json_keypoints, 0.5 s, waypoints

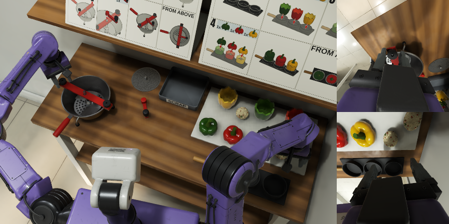R 408 -399 108, 0 0 -100, 0 -100 0, 94. L 551 427 117, -1 0 -100, 72 -69 -1, 38. Base. Camera -131 -185 1268, 48 15 -87, 22 -97 -4
{"right": {"points": [408.0, -398.5, 228.0, 407.9, -341.6, 108.0, 407.9, -455.6, 108.0]}, "left": {"points": [551.6, 426.3, 237.1, 571.9, 406.6, 116.9, 530.0, 446.7, 117.3]}, "base": [0.0, 0.0, 0.000]}

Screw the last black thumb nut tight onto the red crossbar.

{"right": {"points": [407.9, -398.5, 228.3, 407.9, -341.5, 108.3, 407.9, -455.5, 108.3]}, "left": {"points": [551.6, 426.2, 236.7, 554.9, 417.5, 116.7, 547.3, 436.0, 116.8]}, "base": [-0.3, 0.0, -0.001]}
